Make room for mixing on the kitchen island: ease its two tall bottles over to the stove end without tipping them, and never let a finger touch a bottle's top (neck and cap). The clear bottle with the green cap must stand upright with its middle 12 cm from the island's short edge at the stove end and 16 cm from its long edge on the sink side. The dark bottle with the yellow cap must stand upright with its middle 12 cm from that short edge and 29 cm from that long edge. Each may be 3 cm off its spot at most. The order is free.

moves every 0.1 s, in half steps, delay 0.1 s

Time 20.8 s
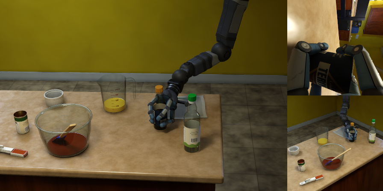C528 R503749668457532416427433512032t500467645i516498642m498516642r477502643e579719763

R576498486500486500500
R571498488500486500500t499517493i495503499m505494498
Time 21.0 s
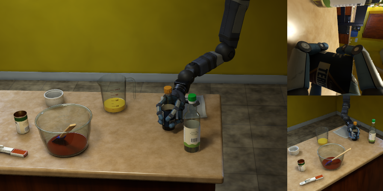C528 R512750667461532413426433508033t500467645i516498642m498517642r477502643e584720765

R563498488500488500500
R557500489500490500500
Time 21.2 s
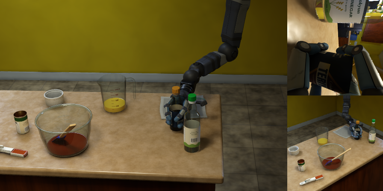C528 R520750665466532412426433505033t500467645i516498642m498517642r477502643e587721766

R549502492503492500500
R543502493503492500500
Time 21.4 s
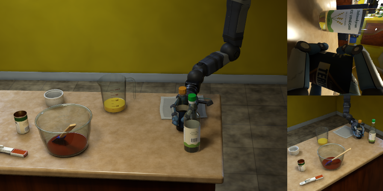C528 R527750664469532410426433502033t500467645i517498643m498517642r477502643e590721768

R535502493500494500500
R528506495500494500500
